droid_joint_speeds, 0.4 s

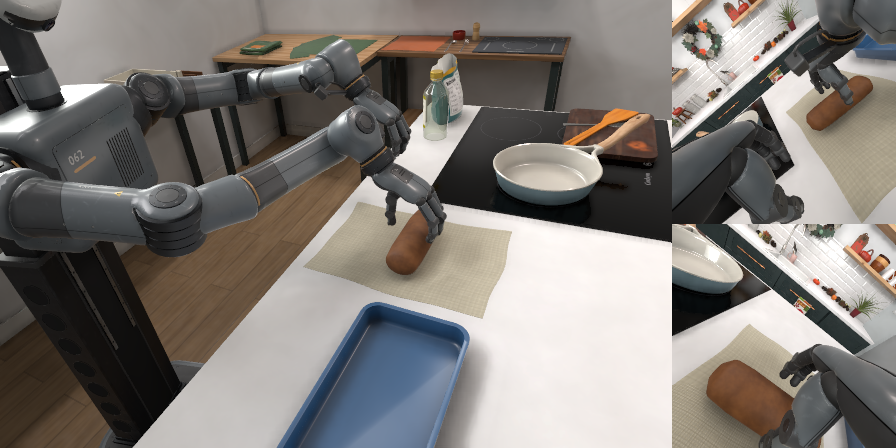R joints 80 12 -68 60 40 -82 81, 712 69 70, 1 0 -100, 96 -29 1, 73, tips 17 2 124, 28 91 125, 6 91 125, -17 93 121. L joints 40 69 -28 110 67 -71 25, 625 272 129, 1 -1 -100, -96 29 -1, 46, tips 17 -15 124, 26 -78 124, 6 -78 124, -15 -78 121. Torso joints 641. Base. Camera 772 -669 592, -23 79 -57, 97 21 -10

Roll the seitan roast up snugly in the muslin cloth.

[-0.26, 0.54, 0.11, 1.24, -0.05, -0.55, 0.34, 0.45, 0.000, 0.021, 0.000, -0.001, -0.015, 0.000, 0.000, -0.009, 0.000, 0.003, -0.023, 0.000, -0.15, -0.11, -0.17, 0.21, -0.34, 0.10, 0.28, 0.52, 0.000, 0.000, 0.000, 0.000, 0.000, 0.000, 0.000, 0.000, 0.000, 0.000, 0.000, 0.000, 0.000, 0.000, 0.000, 0.000]
